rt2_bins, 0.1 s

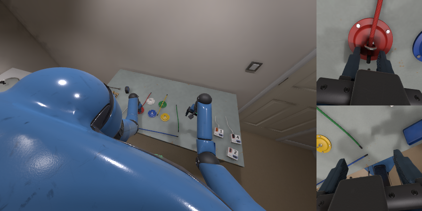R 531 37 235, 0 0 -100, 0 -100 0, 94. L 415 519 29, 5 0 -100, 17 -99 1, 36. Camera 88 41 938, 45 32 -83, 58 -81 0

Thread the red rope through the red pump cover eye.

0 128 128 128 128 128 128 0 128 128 128 128 128 128 255
